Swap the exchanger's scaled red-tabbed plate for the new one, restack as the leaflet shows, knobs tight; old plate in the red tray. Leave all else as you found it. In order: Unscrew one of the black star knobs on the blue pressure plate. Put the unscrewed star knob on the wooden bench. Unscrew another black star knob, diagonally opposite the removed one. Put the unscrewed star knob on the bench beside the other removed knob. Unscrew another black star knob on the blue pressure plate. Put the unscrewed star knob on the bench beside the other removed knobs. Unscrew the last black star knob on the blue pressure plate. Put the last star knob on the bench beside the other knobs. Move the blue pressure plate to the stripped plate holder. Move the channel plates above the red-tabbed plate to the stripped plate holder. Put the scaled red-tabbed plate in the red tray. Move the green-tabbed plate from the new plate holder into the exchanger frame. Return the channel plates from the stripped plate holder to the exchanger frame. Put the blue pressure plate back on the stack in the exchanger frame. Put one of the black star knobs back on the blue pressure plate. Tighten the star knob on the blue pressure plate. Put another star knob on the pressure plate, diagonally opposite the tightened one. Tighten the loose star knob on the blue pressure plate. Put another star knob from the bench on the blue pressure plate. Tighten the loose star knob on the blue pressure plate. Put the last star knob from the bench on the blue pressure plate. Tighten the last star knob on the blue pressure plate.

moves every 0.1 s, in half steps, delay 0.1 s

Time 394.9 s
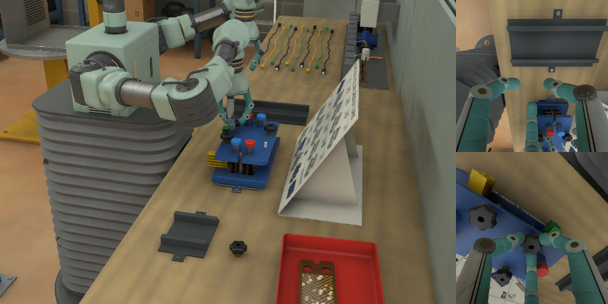C527 R506646583503600503514497599027t500478646i517511645m480511646e483606518 L514629649500600500596500529043t500529647i526485646m475485646e519592715

hold
R501494503t500517492i480488488m522487487
R501488503t500501500i499500500m501500500
R501484503499486497500t500499500i501501500m499501500
R502478501499464497500t500498500i502501500m498501500
R500480500498430496500t500497499i502501499m497502499
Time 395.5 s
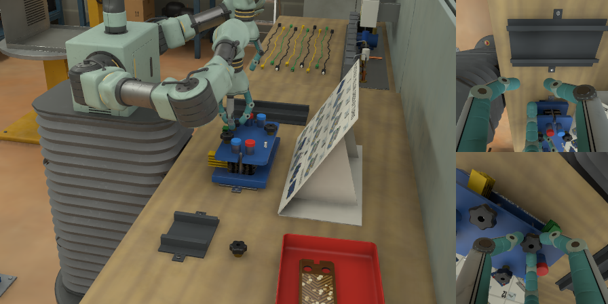C527 R506645583504600503512496599032t500475647i519512646m478512647e483604518 L514629649500600500596500529043t500529647i526485646m475485646e519592715

R497486501495396497500t500496499i505503500m496503500
R497494501493370496500t500495500i506503500
R497496501493356496500t500497500
R498498499493352496500m499501500
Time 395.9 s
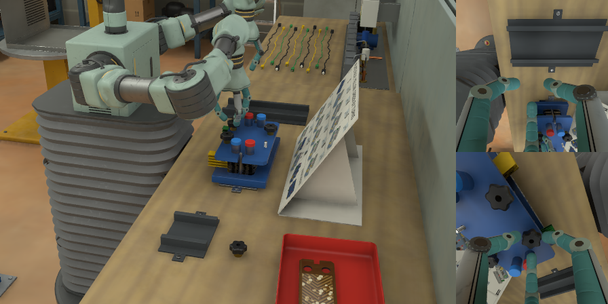C527 R507643584504600503456499590042t500470646i524515646m475514647e481598517 L514629649500600499596500529043t500529647i526485646m475485646e519592715

R498498499493352496500i501500501
R497498501494352494500
R497498501494352494500t500500501
R497498501494352494500
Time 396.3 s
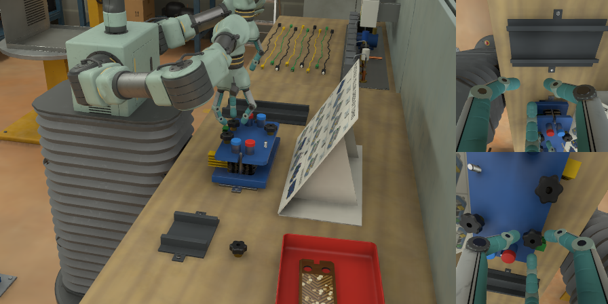C527 R507643584504600503404503527044t500470646i526515647m474515647e479594517 L514629649500600499596500529043t500529647i526485646m475485646e519592715

R497498498493352496500
R498496499493352496500
R497496501493352496500
R497498501493352496500
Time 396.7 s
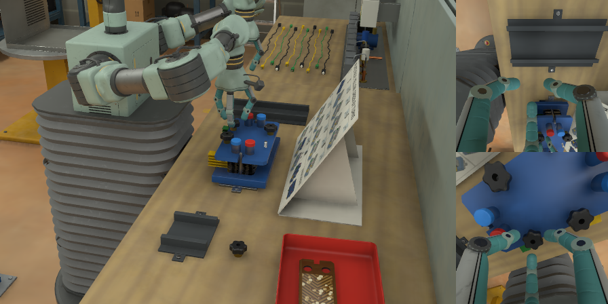C527 R507643583504600503415505447044t500470647i526515647m474515647e478589517 L514629649500600499596500529043t500529647i526485646m475485646e519592715

R497498501494352494500
R497498501494352494500
R498496499494352494500
R498496499493350496500
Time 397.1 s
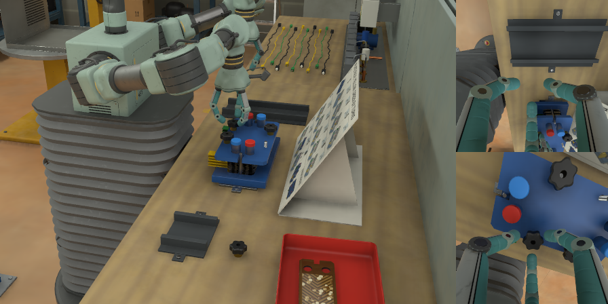C527 R507643584505600503482504402044t500470647i526515647m474515647e476586517 L514629649500600499596500529043t500529647i526485646m475485646e519592715

R498498499493350496500
R497498501493352496500
R497498501493352496500
R497500501493352496500
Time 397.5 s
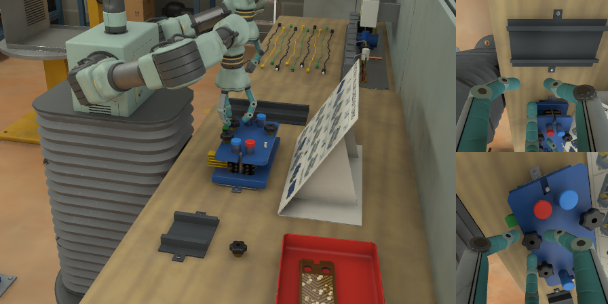C527 R507643584504600503561500421044t500470647i526515647m474515647e475583518 L514629649500600499596500529043t500529647i526485646m475485646e519592715

R497502501494352494500
R497508501494352494500
R497514501493352496500
R498514499495376497500
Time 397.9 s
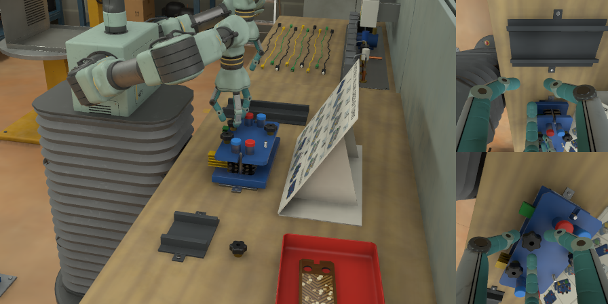C527 R507644584504600504600496493044t500470647i526515647m474515647e475582518 L514629649500600499596500529043t500529647i526485646m475485646e519592715

R498510499497420498500
hold
hold
hold
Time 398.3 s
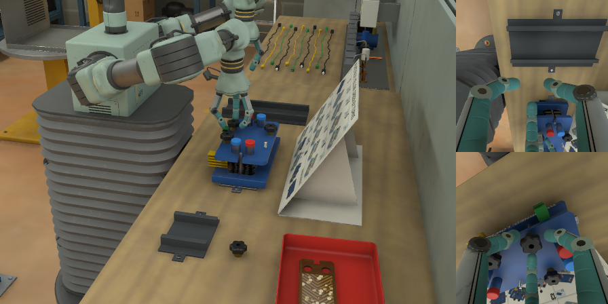C527 R507646584504600504593495537044t500470647i526515647m474515647e475582518 L514629649500600499596500529043t500529647i526485646m475485646e519592715

hold
R499496502t500505500i496497500m504498500
Rt500506500i495497500m505498500
Rt500506500i495497500m505498500
R497496501t500506500i495497500m505497500
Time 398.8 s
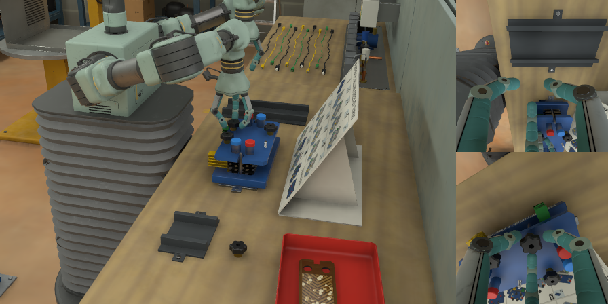C527 R507646584504600504593495537036t500474647i523513647m477513647e475582518 L514629649500600499596500529043t500529647i526485646m475485646e519592715

Rt500501500i495497500m504497500
R497496501500504500500t500500499i495497500m500499500
R497498501500524500500t500509497i492496497m508495497
R497498501502550501500t500522490i477487486m524486486
